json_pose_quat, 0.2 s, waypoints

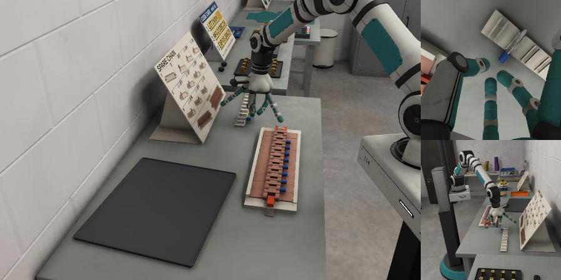R 332 -571 47, 9 4 -100, -59 -80 -8, 17, tips 0 -16 146, 112 -36 130, 10 14 146, -10 14 146, -112 -36 130. Base. Camera 632 745 703, -9 -86 -50, -99 11 -2
{"arm": {"position": [0.332, -0.571, 0.047], "rotation": [0.032, -0.949, 0.312, -0.037], "gripper": 0.017, "thumb": [0.000, -0.016, 0.146], "index": [0.112, -0.036, 0.130], "middle": [0.010, 0.014, 0.146], "ring": [-0.010, 0.014, 0.146], "little": [-0.112, -0.036, 0.130]}, "base": [0.000, 0.000, 0.000]}

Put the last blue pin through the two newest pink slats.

{"arm": {"position": [0.338, -0.580, 0.046], "rotation": [0.034, -0.926, 0.374, -0.037], "gripper": 0.014, "thumb": [0.000, -0.015, 0.145], "index": [0.108, -0.035, 0.133], "middle": [0.009, 0.012, 0.146], "ring": [-0.009, 0.012, 0.145], "little": [-0.108, -0.035, 0.133]}}
